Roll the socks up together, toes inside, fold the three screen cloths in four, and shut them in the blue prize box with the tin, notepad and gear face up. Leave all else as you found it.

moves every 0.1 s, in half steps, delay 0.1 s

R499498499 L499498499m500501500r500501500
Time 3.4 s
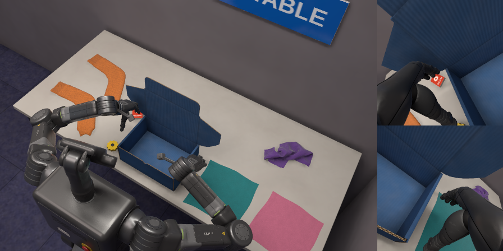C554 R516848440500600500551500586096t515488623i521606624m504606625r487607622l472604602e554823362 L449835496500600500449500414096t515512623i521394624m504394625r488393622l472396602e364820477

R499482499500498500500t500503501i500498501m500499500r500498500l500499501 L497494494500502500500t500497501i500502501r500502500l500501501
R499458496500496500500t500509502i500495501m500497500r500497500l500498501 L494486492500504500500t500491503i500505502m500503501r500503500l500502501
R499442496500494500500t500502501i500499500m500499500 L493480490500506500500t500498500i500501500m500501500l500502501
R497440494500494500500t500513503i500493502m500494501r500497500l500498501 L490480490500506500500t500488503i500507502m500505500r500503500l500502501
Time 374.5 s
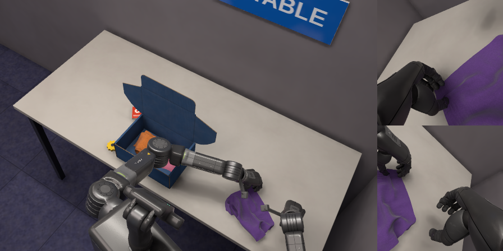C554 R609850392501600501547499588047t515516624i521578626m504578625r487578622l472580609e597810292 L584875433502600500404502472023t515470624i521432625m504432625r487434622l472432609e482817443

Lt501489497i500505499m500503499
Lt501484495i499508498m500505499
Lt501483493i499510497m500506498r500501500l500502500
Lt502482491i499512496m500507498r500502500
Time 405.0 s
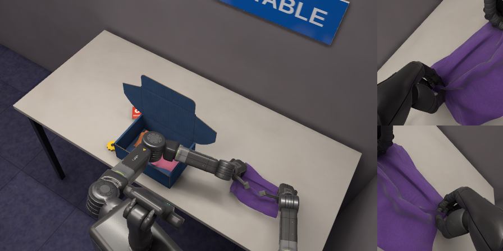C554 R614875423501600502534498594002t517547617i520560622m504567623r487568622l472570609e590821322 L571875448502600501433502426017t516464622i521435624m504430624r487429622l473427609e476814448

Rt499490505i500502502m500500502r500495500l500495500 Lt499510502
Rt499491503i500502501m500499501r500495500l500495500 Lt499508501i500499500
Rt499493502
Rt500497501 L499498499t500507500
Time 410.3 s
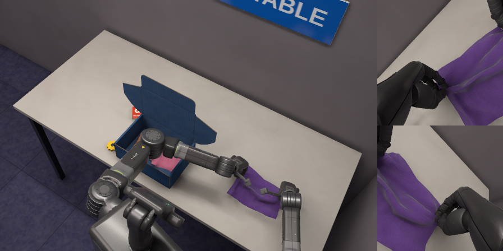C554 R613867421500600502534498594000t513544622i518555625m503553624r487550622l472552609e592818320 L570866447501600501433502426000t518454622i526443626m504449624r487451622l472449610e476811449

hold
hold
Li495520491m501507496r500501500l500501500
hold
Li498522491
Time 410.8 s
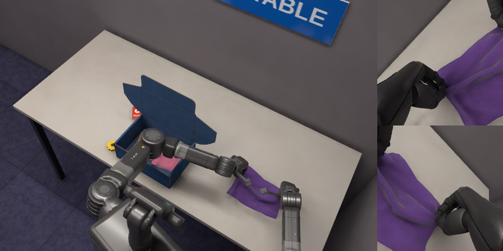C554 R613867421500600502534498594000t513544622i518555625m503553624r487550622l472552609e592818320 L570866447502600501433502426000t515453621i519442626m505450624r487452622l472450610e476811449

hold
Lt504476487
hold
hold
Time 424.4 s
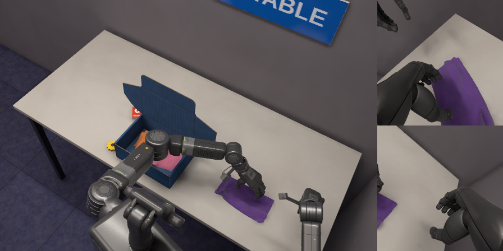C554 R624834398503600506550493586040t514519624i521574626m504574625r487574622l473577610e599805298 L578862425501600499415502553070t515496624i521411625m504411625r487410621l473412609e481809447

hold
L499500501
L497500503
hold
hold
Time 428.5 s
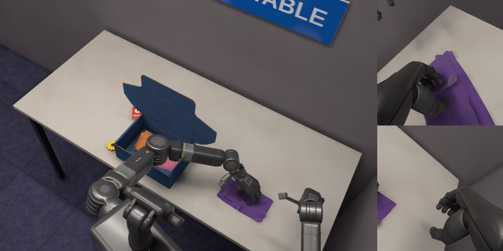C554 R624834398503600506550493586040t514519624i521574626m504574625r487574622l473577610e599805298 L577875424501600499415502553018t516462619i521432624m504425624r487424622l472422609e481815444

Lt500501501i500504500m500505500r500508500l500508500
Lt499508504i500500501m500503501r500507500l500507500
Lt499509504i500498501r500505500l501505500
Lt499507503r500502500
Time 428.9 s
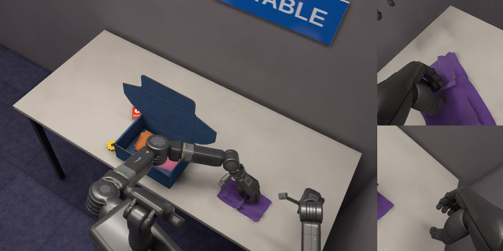C554 R624834398503600506550493586040t514519624i521574626m504574625r487574622l473577610e599805298 L577875424502600499415502553017t516464622i521435624m504430624r487433622l472431609e481815445

Lt500509502i500495501m500498501r500497500l500497500
Lt500513502i500492502m500496501r500493500l500493500
Lt500514502i500492501m500495501r500492500l500492500
Lt500513502i500493501r500495500
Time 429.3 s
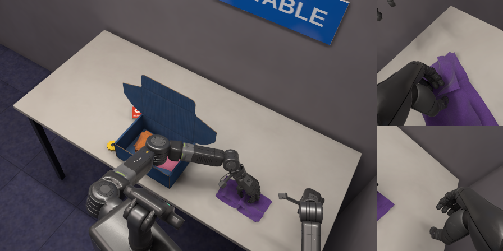C554 R624834398503600506550493586040t514519624i521574626m504574625r487574622l473577610e599805298 L577875424502600499415502553031t515474624i521429625m504427625r487427622l473425609e481815445

Lt500510501i500495500
Lt500509500i500499500
Lt500508500
Lt500500501r500504500l500504500
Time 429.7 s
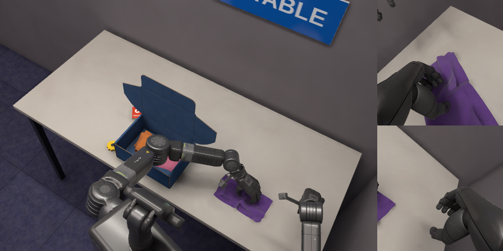C554 R624834398503600506550493586040t514519624i521574626m504574625r487574622l473577610e599805298 L577874424501600499415502553042t515482624i521425625m504426625r487425622l473423609e481815445

Lt501487498i500505499m500503499r500505500l500505500
Lt502473494i500512498m500506499
Lt504463487i499517496m500510498
Lt502476492r500503500l500503500
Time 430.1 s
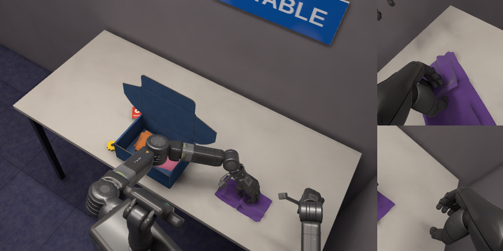C554 R624834398503600506550493586040t514519624i521574626m504574625r487574622l473577610e599805298 L577875424501600499415502553008t517457619i521436623m504432624r487430622l473428609e481815445

Lt500495499i500505499r500505500l500505500
Lt499504503i500502500m500502500r500506500l500505500
Lt499509504i500500501m500500501r500502500l500502500
Lt499517506i500495502m500497502r500498500l500498500
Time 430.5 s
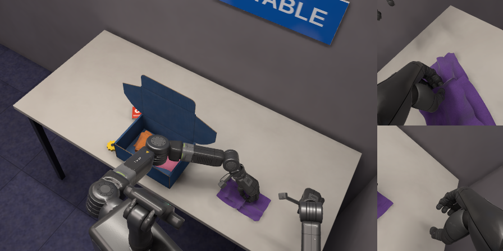C554 R624834398503600506550493586040t514519624i521574626m504574625r487574622l473577610e599805298 L577875424501600499415502553003t516455619i520439623m504436623r487435622l472433609e481815445

Lt499520505i501492502m500495502r500495500l500495500
Lt499516503i501491502m500494502
Lt499511502i501493502
Lt499508501i500495501m500496501r500499500
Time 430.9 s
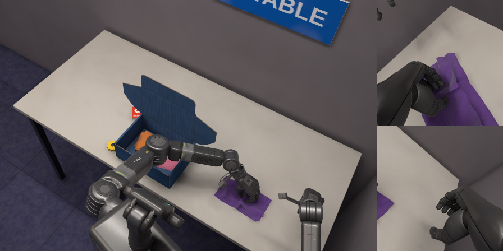C554 R624834398503600506550493586040t514519624i521574626m504574625r487574622l473577610e599805298 L577875424502600499415502553027t515473624i521432625m504431625r487431622l472428609e481815445

Lt500506501i500496501
Lt500501501i500501500m500502500r500502500l500502500
Lt501492499i500505499m500503499r500506500l500506500
Lt502480495i500511497m500506498
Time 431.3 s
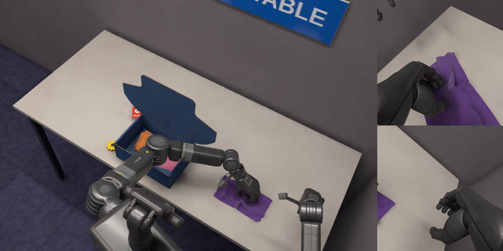C554 R624834398503600506550493586040t514519624i521574626m504574625r487574622l473577610e599805298 L577874424501600499415502553028t515475624i521432625m504431625r487433622l472431609e481815445

Lt503470489i499515495m500508497
Lt502480493i499510497m500506499r500502500l500502500
Lt500496499i500503500m500502500r500502500l500503500
Lt501497500i500505500m500501501r500503500l500503500
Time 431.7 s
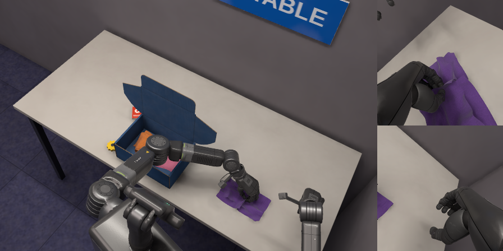C554 R624834398503600506550493586040t514519624i521574626m504574625r487574622l473577610e599805298 L577875424501600499415502553000t516454619i520441623m504438623r487437622l472435609e481815445

Lt500499500i500504499r500503500l500503500
Lt501492497i500508498m500504499r500503500l500503500
Lt501493498i500507498m500504499r500503500
Lt502484493i500512496m500506498
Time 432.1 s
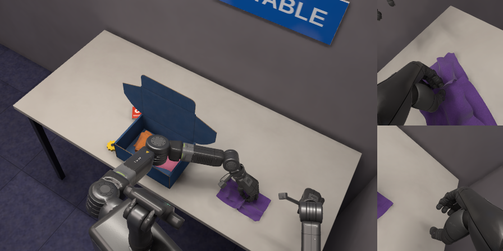C554 R624834398503600506550493586040t514519624i521574626m504574625r487574622l473577610e599805298 L577875424502600499415502553000t517455620i521442624m504441623r487441622l472439609e481815445

Lt502480490i499515494m500506498r500502500l500502500
Lt503478488i499517493m500506498r500502500
Lt503478487i499518493m500506498r500502500l500502500
Lt503477487i499519493r500502500l500502500
hold
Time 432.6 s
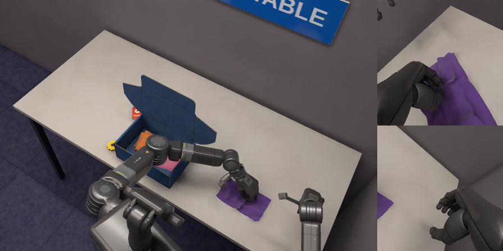C554 R624834398503600506550493586040t514519624i521574626m504574625r487574622l473577610e599805298 L577875424502600498415502553000t516453620i520441625m504445622r487444622l472442609e481815445

Li499520492m501505498r500502500l501502500
Lt503476486m501506498l501502500
Li499521491r500502500
hold
Lt503475486l500501500
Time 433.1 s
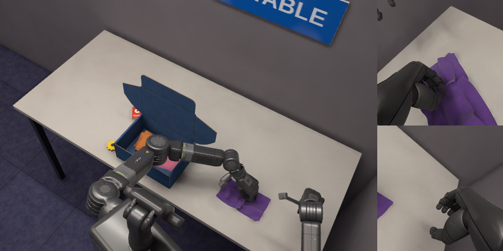C554 R624834398503600506550493586040t514519624i521574626m504574625r487574622l473577610e599805298 L577875424502600498415502553000t515453620i518441625m504446623r487447622l473444609e481815445

Li502522491
hold
hold
L496492501m500506498r500501500
L496484501
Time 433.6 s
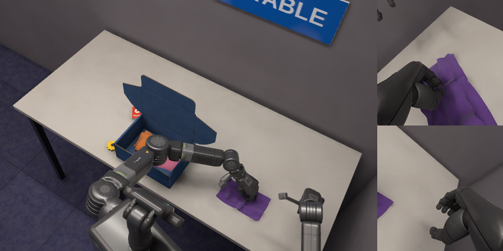C554 R624834398503600506550493586040t514519624i521574626m504574625r487574622l473577610e599805298 L577874424502600498415502553000t516452620i517441625m504446623r487447622l473445609e481815445

L497474500l500501500
L499470499t504475485i503523490
L499470499
L499472499t505474485
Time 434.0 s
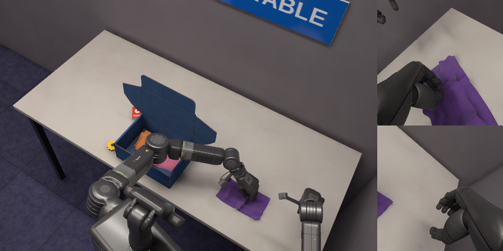C554 R624834398503600506550493586040t514519624i521574626m504574625r487574622l473577610e599805298 L577870424501600499415502553000t515452620i516440625m503446623r487448622l473446609e480813446

L497472500i504523491
L499474501
L497484500m501506498r500501500
L497492500i504524490m501507497l500501500
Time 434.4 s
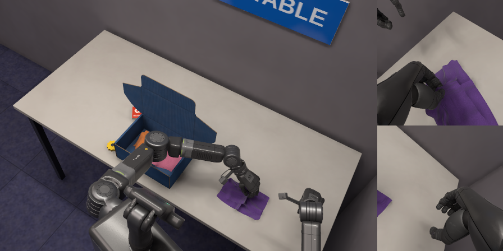C554 R624834398503600506550493586040t514519624i521574626m504574625r487574622l473577610e599805298 L577866424501600499415502553000t515453621i516441626m503447623r487448622l473446609e480811447

L497496500t505473484
hold
Lr500501500
Ll500501500
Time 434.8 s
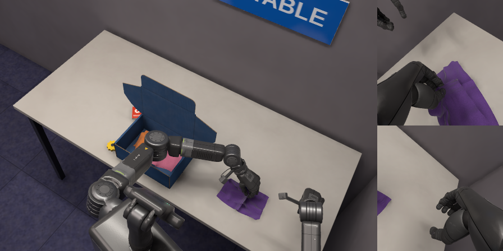C554 R624834398503600506550493586040t514519624i521574626m504574625r487574622l473577610e599805298 L577865424501600499415502553000t517452621i519441626m503449623r487449622l473447609e480811447

hold
L497504500i500525490
L497516500e503502497
L499522499
L499518499t502472484i498525489m501505498r500501500
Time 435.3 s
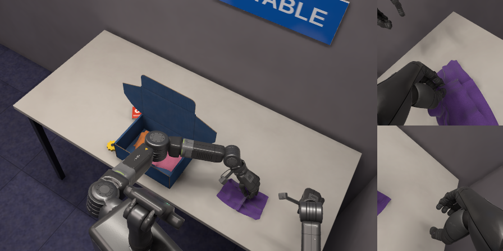C554 R624834398503600506550493586040t514519624i521574626m504574625r487574622l473577610e599805298 L577868424501600499415502553000t518453621i521441626m504450622r487449622l473448609e481811446

L499512499t501476487i498522491m501503499r500499500
L497506500t499489496i498515495m501499501r500498500l500497500
L497504500t496509502i499502498m500490503r500492500l500493500
L497502500t496512503i499501499m500491503
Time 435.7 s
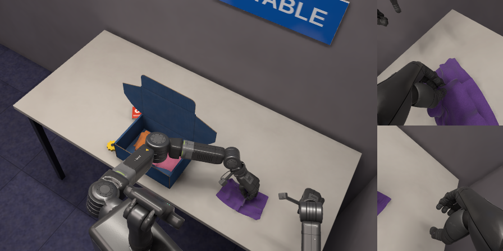C554 R624834398503600506550493586040t514519624i521574626m504574625r487574622l473577610e599805298 L577870424501600499415502553000t518453622i521441627m504448623r487447622l473445609e481812446

L497502500t496516503i500499499m500489503r500492500l500494500
Lt498512502i500496500m500495501r500495500l500495500
L497500500t500507500i500495500m500496500r500495500l500494500
Lt501506500i500493500m500494500r500493500l500492500
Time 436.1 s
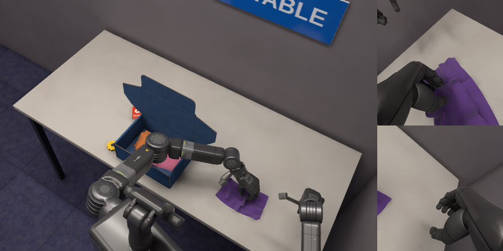C554 R624834398503600506550493586040t514519624i521574626m504574625r487574622l473577610e599805298 L577871424501600499415502553016t514469625i521439625m504438626r487438622l472437609e481813446

L499500499m500495500
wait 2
Lt500499500i500501500m500501500r500501500l500501500
Lt500503500i500497500m500497500r500497500l500496500
L497498500
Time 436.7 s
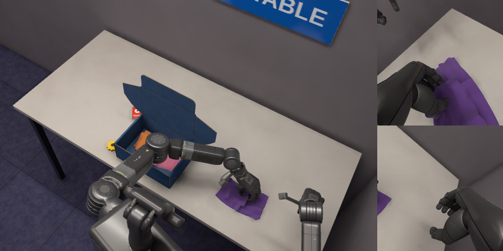C554 R624834398503600506550493586040t514519624i521574626m504574625r487574622l473577610e599805298 L577871424501600499415502553024t515473625i521434625m504434626r487433622l472431609e481813445

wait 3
Lt500499500i500501500m500501500r500501500l500501500
Lt500503500i500497500m500497500r500497500l500497500
L497500500
Li500497500r500497500
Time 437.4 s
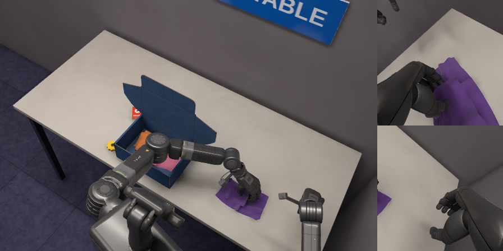C554 R624834398503600506550493586040t514519624i521574626m504574625r487574622l473577610e599805298 L577871424501600499415502553033t515477625i521429625m504429626r487429622l472426609e481813445

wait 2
Lt500499500i500501500m500501500r500501500l500501500
Lt500504500i500497500m500496500r500497500l500497500
L497498500
hold
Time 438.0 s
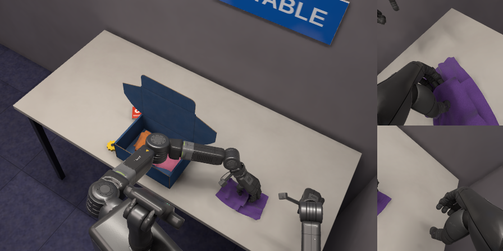C554 R624834398503600506550493586040t514519624i521574626m504574625r487574622l473577610e599805298 L577872424501600499415502553040t515480625i521426626m504426626r487426622l472423609e481813445

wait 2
Lt500499500m500501500l500501500
Lt500503500i500496500m500497500r500496500l500496500
L497500500
hold
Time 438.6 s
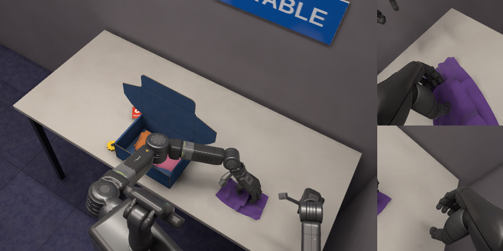C554 R624834398503600506550493586040t514519624i521574626m504574625r487574622l473577610e599805298 L577872424501600499415502553048t515484625i521421626m504421626r487421622l472419609e481813445

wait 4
L497498500
L497500500
hold
hold
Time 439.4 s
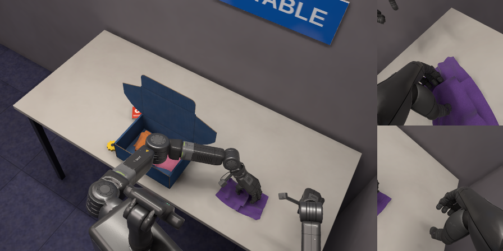C554 R624834398503600506550493586040t514519624i521574626m504574625r487574622l473577610e599805298 L577872424501600499415502553050t515485625i521421626m504421626r487420622l472418609e481813445

hold
L497504500
L497508500
L497510500
L497508500
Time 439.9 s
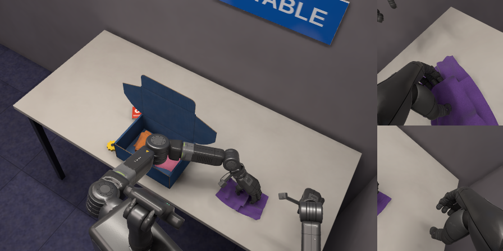C554 R624834398503600506550493586040t514519624i521574626m504574625r487574622l473577610e599805298 L577874424501600499415502553050t515485625i521421626m504421626r487420622l472418609e481814445

L497506500
L497504500
hold
hold
Lt500497500i500503500m500503500r500503500l500503500
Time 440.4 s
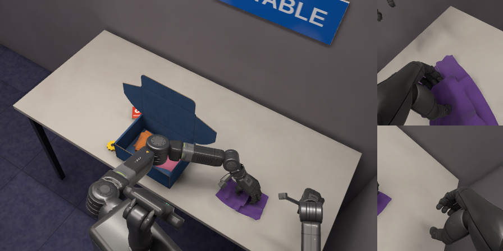C554 R624834398503600506550493586040t514519624i521574626m504574625r487574622l473577610e599805298 L577874424501600499415502553050t515486625i521421626m504421626r487420622l472418609e481815444

Lt501492499m500503499r500506500l500507500
Lt501485498i500507499m500504499r500506500
L497504500t501481497i500508499m500505499r500505500l500504500
Lt501484497i500508499m500505499r500504500l500503500
Lt501490498i500507499m500505499r500505500l500505500
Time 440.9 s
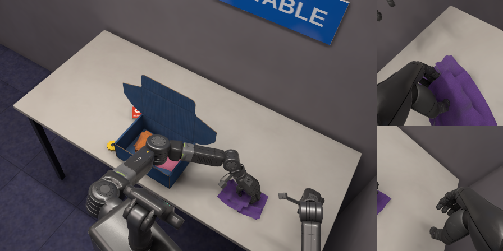C554 R624834398503600506550493586040t514519624i521574626m504574625r487574622l473577610e599805298 L577875424501600499415502553028t516470622i521428625m504426625r487427622l472425609e481815444

Lt500498500i500504500m500504500r500505500l500506500
Lt500502501l500503500
Lt499507502i500499501m500500501r500499500l500499500
Lt499511503i500498501m500500501
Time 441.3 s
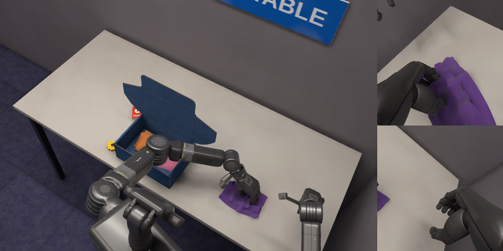C554 R624834398503600506550493586040t514519624i521574626m504574625r487574622l473577610e599805298 L578875424502600499415502553019t516466622i521433625m504431624r487432622l472430609e481815444

Lt499511503
Lt500505501i500499500m500499500r500503500l500503500
Lt501492498i500505499m500502499r500506500l500506500
Lt501483495i499510498m500505499
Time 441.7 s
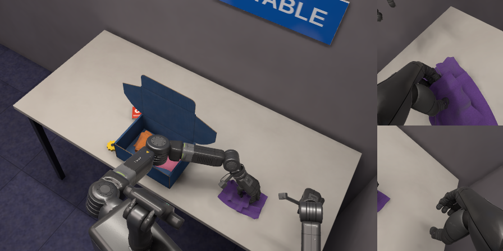C554 R624834398503600506550493586040t514519624i521574626m504574625r487574622l473577610e599805298 L578874424502600499415502553027t515472624i521431625m504430625r487432622l472430609e481815444

Lt502478493i499512497m500506498
Lt501486496m500505499r500502500
Lt501488495i500509497m500505499r500502500l501502500
Lt501492497i500508498r500502500
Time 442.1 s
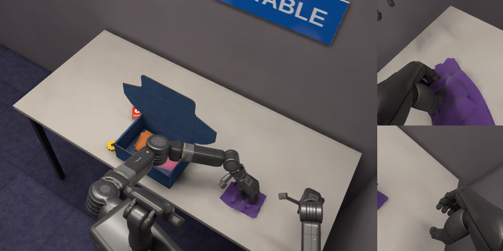C554 R624834398503600506550493586040t514519624i521574626m504574625r487574622l473577610e599805298 L577875424501600499415502553004t517456620i520439624m504436624r487437622l472435609e481815444

Lt502483492i500513496m500506498r500502500l500503500
Lm500506498r500502500
Lt502479489i499516494m500507498r500502500l500502500
Lt502478488i499518493m500507498r500502500l500502500
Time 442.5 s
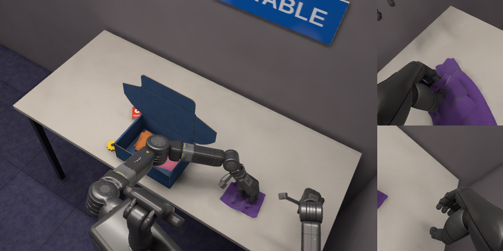C554 R624834398503600506550493586040t514519624i521574626m504574625r487574622l473577610e599805298 L577875424502600499415502553001t518455620i521439624m504438623r487439622l472438609e481815444

Lt502478488m501508498r500502500l500502500
Li500519493r500502500
Lt502477487i500520493m501508497l500501500
Lr500502500l500502500
Lt502476487m500508497
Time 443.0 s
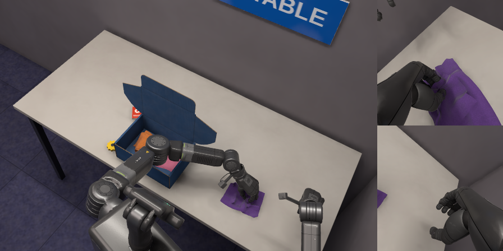C554 R624834398503600506550493586040t514519624i521574626m504574625r487574622l473577610e599805298 L577875424502600499415502553000t518454620i521439625m504440624r487443622l472442609e481815444

Li499521492m500509497r500502500
hold
Lt502475486l500501500
Lt502474485m501509496r500501500
Li500522491l500501500
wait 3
L496494499
L496484499
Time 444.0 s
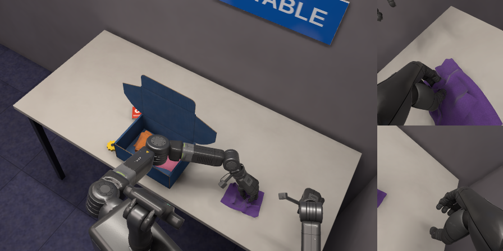C554 R624834398503600506550493586040t514519624i521574626m504574625r487574622l473577610e599805298 L577874424502600499415502553000t518455621i521439625m505441625r487445622l472443609e481815445

L497476500r500501500
L497472500l500501500
L497470500t502474485
L499472499
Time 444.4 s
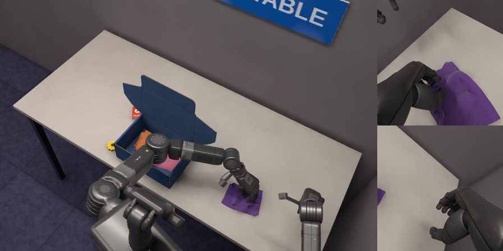C554 R624834398503600506550493586040t514519624i521574626m504574625r487574622l473577610e599805298 L577870424501600499415502553000t518454621i521439625m505441625r487445622l472443609e480813446

L500472500
L497476500
L497482500m500510496
L497492500
